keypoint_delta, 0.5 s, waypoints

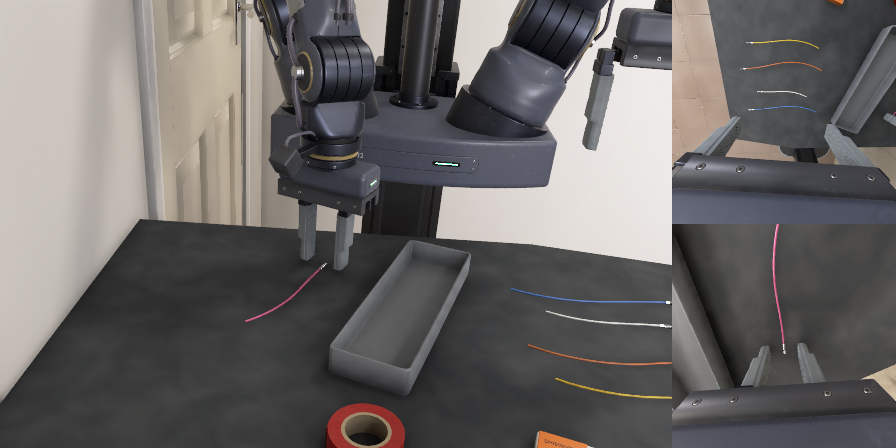R 6 358 685, 0 100 0, -89 0 46, 35. L 325 169 596, 0 100 0, -99 0 13, 110. Camera 378, 2 42 91, 100 -6 0

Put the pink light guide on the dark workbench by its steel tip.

R499414499 L500500501500500499500500499
